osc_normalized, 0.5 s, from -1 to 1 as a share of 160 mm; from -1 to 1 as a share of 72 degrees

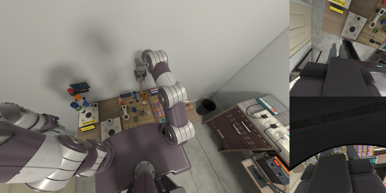R 576 -141 257, 11 0 -99, 0 -100 0, 50. L 232 371 417, 0 0 -100, 14 -99 0, 13. Base. Camera 8 -18 931, 50 -14 -86, -27 -96 0

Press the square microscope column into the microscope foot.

[0.005, 0.002, -0.075, 0.000, 0.000, 0.000, -0.07, -0.002, 0.000, 0.000, 0.000, 0.000, 0.000, 0.73, 0.000, 0.000, 0.000]
